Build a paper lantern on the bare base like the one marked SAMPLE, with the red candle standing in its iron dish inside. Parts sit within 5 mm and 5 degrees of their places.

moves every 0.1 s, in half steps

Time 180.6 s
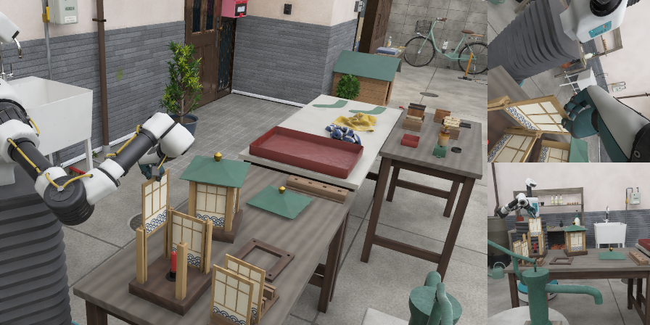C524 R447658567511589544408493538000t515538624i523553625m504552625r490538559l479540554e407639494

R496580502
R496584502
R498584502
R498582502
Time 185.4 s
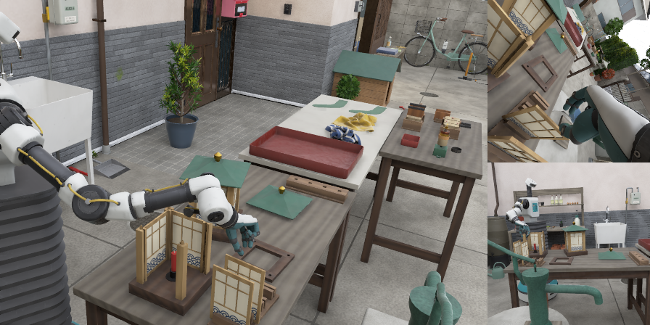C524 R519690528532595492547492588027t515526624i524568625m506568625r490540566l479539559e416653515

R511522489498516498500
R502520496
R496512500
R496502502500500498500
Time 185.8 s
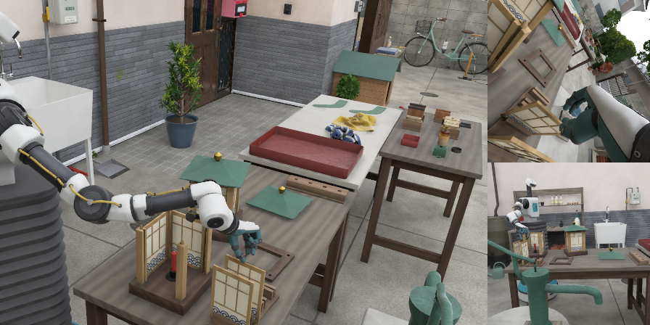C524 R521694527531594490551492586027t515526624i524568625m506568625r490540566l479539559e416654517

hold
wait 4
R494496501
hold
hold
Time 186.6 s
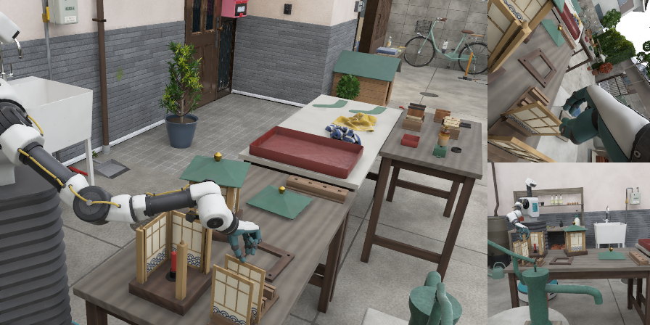C524 R521694527532594490551492586027t515526624i524568625m506568625r490540566l479539559e416654517

R494496501
hold
hold
R494506499t500503500i500496500m500495500
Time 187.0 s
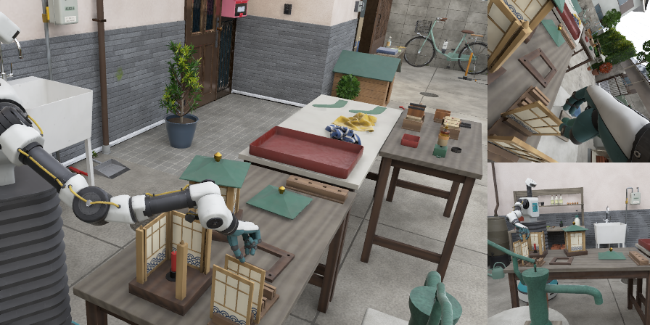C524 R520694527532594490551492586027t515526624i524568625m506568625r490540566l479539559e415654516

R491516495
R491524495m500495500
R494522497t500503501i500496500m500495500
R494518501m500495500
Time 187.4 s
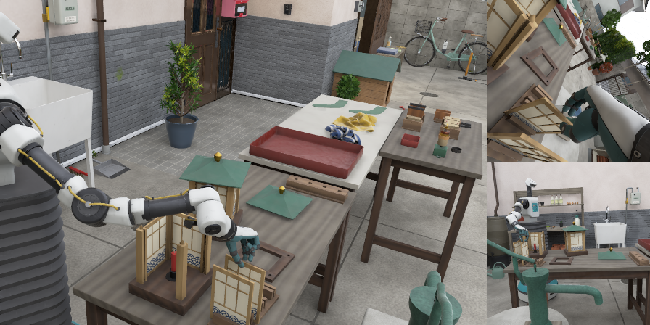C524 R520699526532594490551492586018t515529624i524563625m506562625r490540566l479539559e415656516

R494510503t500503500i500496500m500495500
R496502502500502500500t500505500i500496500m500495500
R496498500t500505500i500496500m500495500
Rt500504500i500496500m500495500
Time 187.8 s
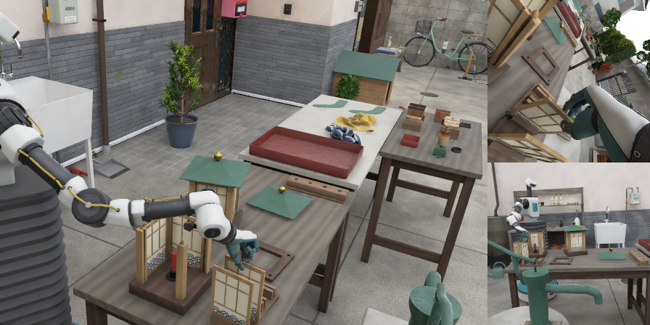C524 R520701526532594490552492585008t515534624i524558625m506556625r490540566l479539559e415656517

Rt500505500i500496500m500495500
Rt500501500i500496500m500499500
Ri500495500
Rt500503499i499498500m500498499
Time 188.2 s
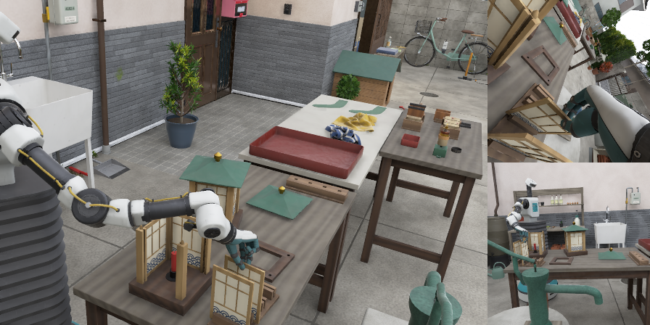C524 R520701526532594490552492585004t515535625i524554625m506554626r490540566l479539559e414656517

Rt501513496i498497498m499493497r500500499l500500499
Rt502522492i498493496m499489495r500500497l500500497
Rt503527489i497490495m499487493l501500497
Rm499486492r500500497
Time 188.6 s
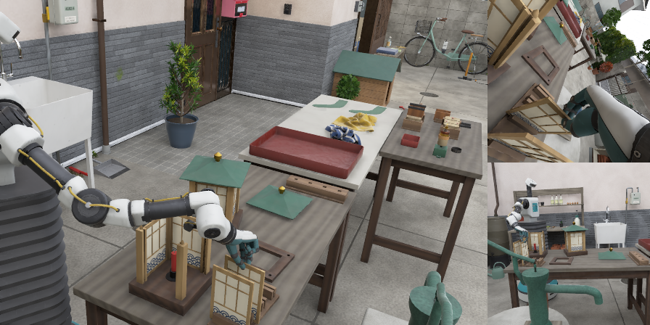C524 R520701526532594490552492585000t515538624i523553625m507553626r490540563l479539557e414656517

Rr500500497l501501498
Rl500500498
Rr500498497
hold
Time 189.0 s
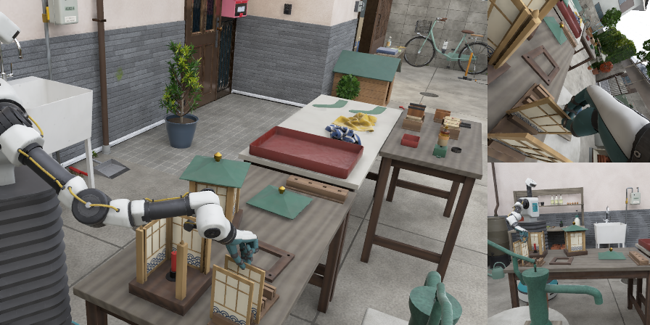C524 R520701526532594490552492585000t515538624i522553625m506553626r490540561l479539555e414656517

Rr500498498
hold
Ri499489495
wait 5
R496482500
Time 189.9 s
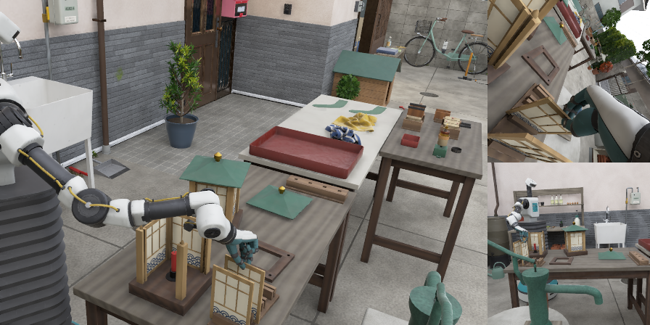C524 R520701526532594490552492585000t515538624i523553624m506553626r490538559l479539554e414656517

R496468500
R496452500
R494442503
R492430505500498500500
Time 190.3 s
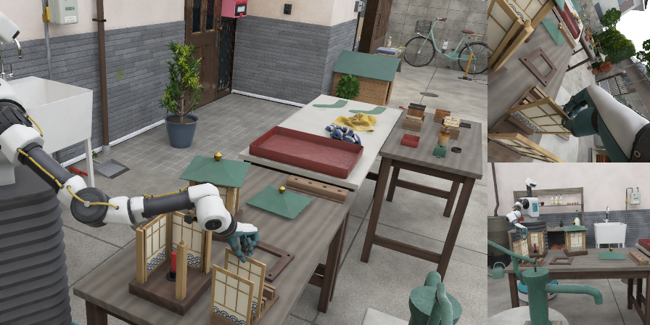C524 R520693526532594490552492585000t515538624i523553624m506553626r490538559l479539554e414654515

R489424511500496500500
R480416522500494500500
R471406533500492498500
R460398542500488498500
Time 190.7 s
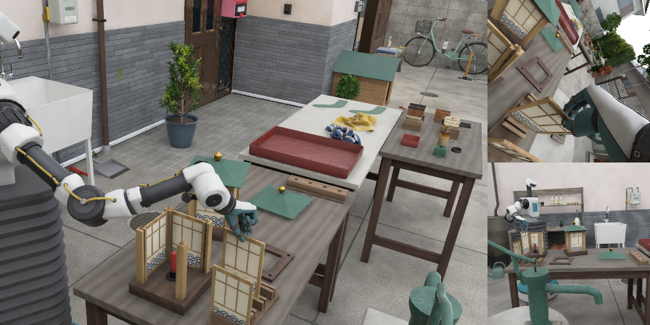C524 R517677530533594491548492587000t515538624i523553624m506553626r490538559l479539554e414651510

R448392547500488500500
R440390548500488500500
R437392550502488500500
R435396551502488502500
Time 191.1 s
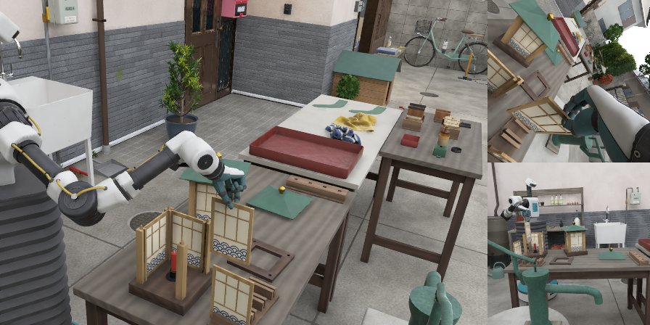C524 R506656540534594494540492591000t515538624i523553624m506553626r490538559l479539554e412645503

R431396551500488502500
R429404551500490500500
R430414549500492500500
R434426545500492502500
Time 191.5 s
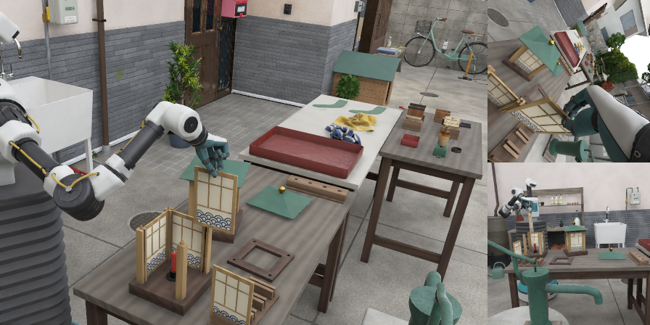C524 R492637550534594496534492594000t515538624i523553624m506553626r490538559l479539554e412638499

R442438540502494502500
R451452533502496500500
R457460528500496500500
R466470521
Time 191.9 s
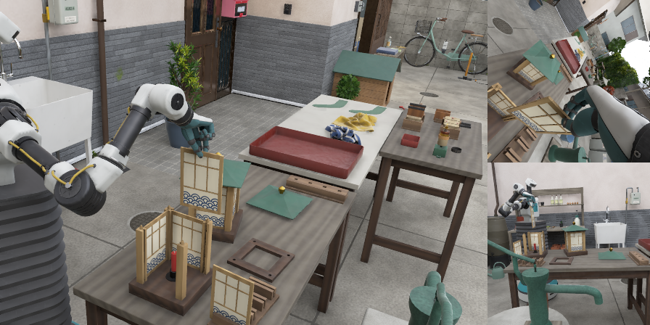C524 R481627557534594497531492595000t515538624i523553624m506553626r490538559l479539554e413636500

R476478516
hold
hold
R498496502
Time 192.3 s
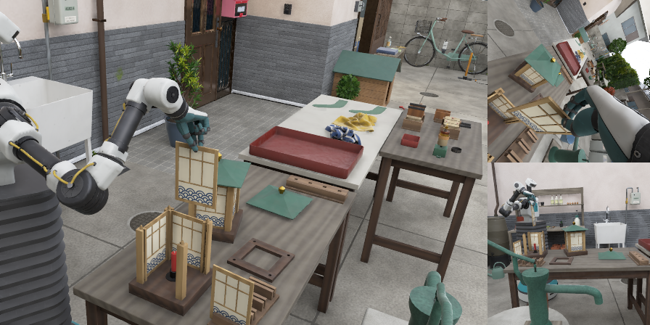C524 R479624558534594497530492595000t515538624i523553624m506553626r490538559l479539554e414636501

hold
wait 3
R500496504
hold
hold
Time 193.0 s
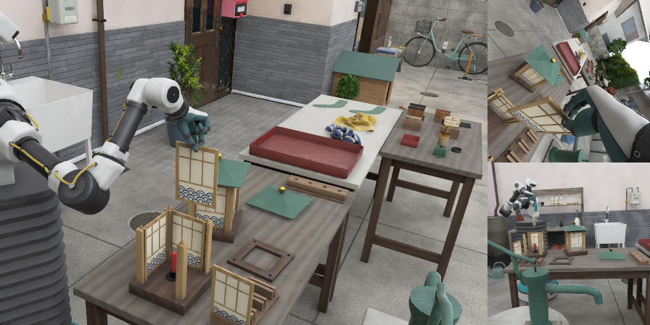C524 R479624559534594498530492595000t515538624i523553624m506553626r490538559l479539554e414636502

hold
R498496502 B499500499
B493497491
B484493477
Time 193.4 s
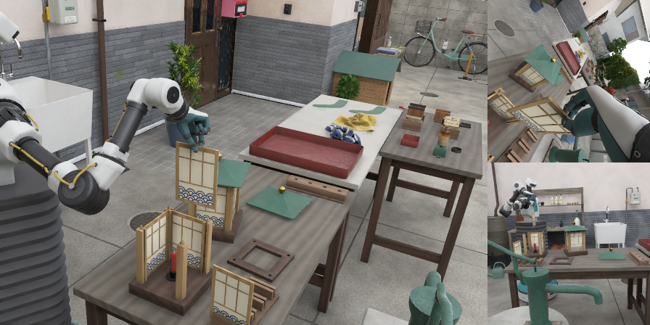C524 R479625557533594497531492595000t515538624i523553624m506553626r490538559l479539554e413636500

B474489464
B470487459
B471488462
B480491473
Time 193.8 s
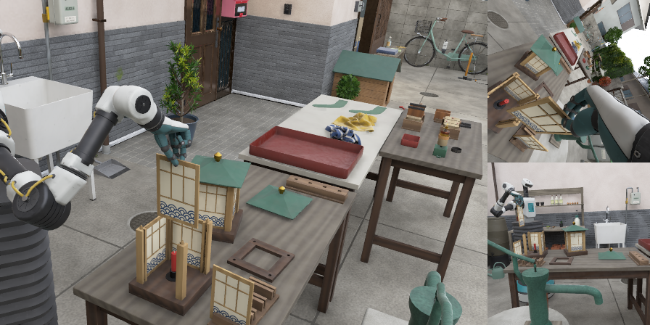C524 R466624527533594494542491591000t515538624i523553624m506553626r490538559l479539554e395635478

hold
hold
hold
hold
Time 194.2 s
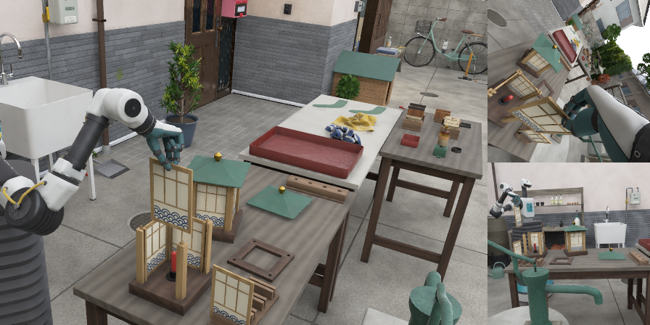C524 R465625526533594493543492590000t515538624i523553624m506553626r490538559l479539554e394638479

hold
hold
hold
hold
